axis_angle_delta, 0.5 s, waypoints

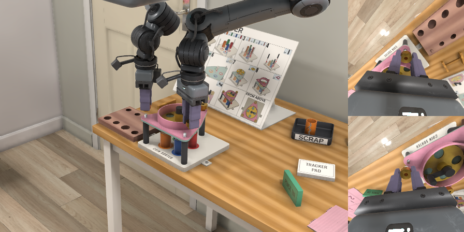R 145 -95 141, 0 0 -100, 31 95 0, 28. L 141 89 134, 0 1 -100, 77 64 1, 28. Base. Camera -777 -927 770, 64 63 -44, 70 -71 2

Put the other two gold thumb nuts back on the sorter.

right position: -1.0 1.3 -1.4; rotation: 0.00 -0.01 1.00 10.3; gripper: 0.0
left position: -0.2 -0.1 -0.7; rotation: 0.00 0.00 1.00 3.0; gripper: 0.0
base: 0.0 0.0 0.0
